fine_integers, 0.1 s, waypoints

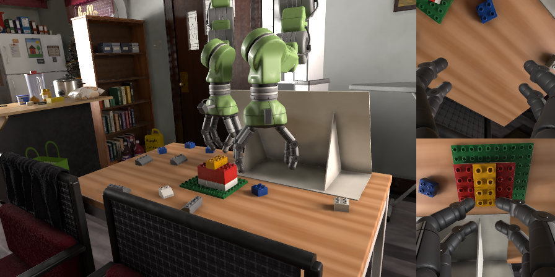R 350 188 115, 0 0 -100, 37 -93 0, 26, tips 19 -21 147, 18 21 146, -18 21 147, -18 -21 147. L 362 388 119, 0 0 -100, -86 51 0, 100, tips 18 58 147, 18 -58 147, -18 -57 147, -18 58 146. Base. Camera 795 893 358, -48 -84 -25, -86 50 -6
34992,18801,11544,30800,5950,-33,2600,1857,-2099,14668,1842,2101,14642,-1842,2111,14679,-1842,-2070,14680,36181,38822,11910,15596,-27218,22,9997,1818,5795,14662,1842,-5801,14684,-1842,-5743,14659,-1842,5759,14641,0,0,0

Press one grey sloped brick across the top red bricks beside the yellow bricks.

36585,15633,13437,31137,3679,22,5522,1857,-3747,14670,1842,3722,14647,-1842,3749,14682,-1842,-3738,14682,38188,36477,10937,11071,-29375,-25,10107,1822,5811,14659,1842,-5876,14646,-1842,-5779,14654,-1842,5793,14636,49,-4,1
